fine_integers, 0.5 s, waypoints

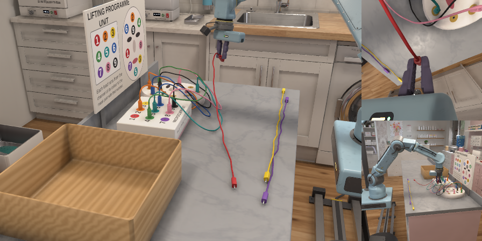R 592 -156 171, 5 14 -99, 95 -32 0, 11. Base. Camera 342 1142 554, 26 -86 -44, -96 -29 0
59186,-15554,17087,-24721,-17837,-1957,1080,0,0,0

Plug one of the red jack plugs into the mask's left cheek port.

69718,-10342,18518,-22348,-13687,-8756,0,0,-4,0
